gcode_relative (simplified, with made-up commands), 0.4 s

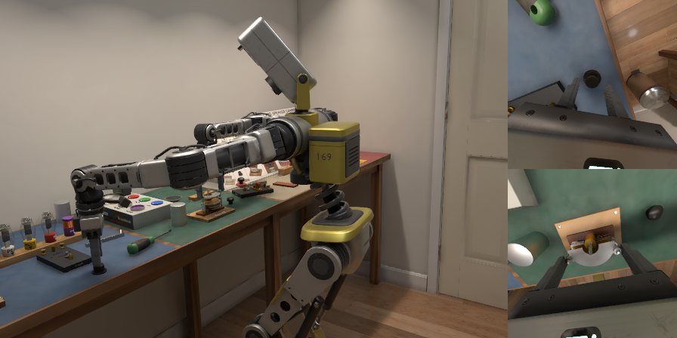R 374 43 88, -4 0 -100, -14 -99 0, 100. L 378 555 44, 0 -1 -100, -71 71 -1, 46. Base. Camera -539 1303 501, 49 -84 -21, -87 -50 -4

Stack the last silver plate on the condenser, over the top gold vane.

T1 G91 G1 X-1.2 Y0.1 Z-6.3 A-0.3 B-0.8 C0.0 S89.8
